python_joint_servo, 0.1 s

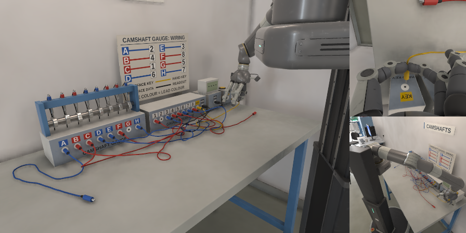R joints 99 88 40 48 -59 72 -149, 185 -676 893, 12 13 -98, 50 85 17, 0, tips 0 -13 158, 30 96 176, 0 9 160, -30 95 176. Torso joints 986. Base. Camera 226 648 1255, 23 -92 -33, -97 -23 -4
arm.servo_j([1.722, 1.535, 0.707, 0.831, -1.036, 1.261, -2.602])
arm.gripper.move(0.000)
arm.move_thumb(0.000, -0.013, 0.158)
arm.move_index(0.030, 0.096, 0.176)
arm.move_middle(0.000, 0.009, 0.160)
arm.move_ring(-0.030, 0.095, 0.176)
torso.move(0.986)
base.move(0.000, 0.000, 0.000)

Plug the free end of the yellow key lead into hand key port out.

arm.servo_j([1.718, 1.538, 0.707, 0.822, -1.036, 1.264, -2.606])
arm.move_thumb(0.000, -0.010, 0.156)
arm.move_index(0.030, 0.097, 0.175)
arm.move_middle(0.000, 0.004, 0.157)
arm.move_ring(-0.030, 0.097, 0.175)
